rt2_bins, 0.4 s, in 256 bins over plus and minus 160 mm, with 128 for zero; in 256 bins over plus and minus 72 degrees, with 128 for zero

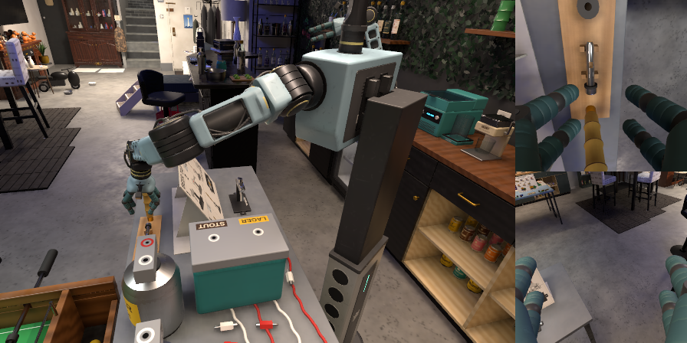R 433 -398 639, 83 44 -35, 45 -89 -7, 112, tips 19 -66 131, 19 66 131, -19 66 131, -19 -66 131. L 470 454 128, 14 6 -99, 55 83 13, 40, tips 19 29 131, 19 -28 131, -19 -28 131, -19 29 131. Base. Camera -352 790 735, 59 -65 -49, -72 -69 4

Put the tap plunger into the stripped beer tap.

0 128 128 128 128 128 128 0 128 128 128 128 128 128 128 128 128 128 128 128 134 122 97 123 139 127 217 128 120 126 128 140 126 128 140 126 128 118 126 128 128 128
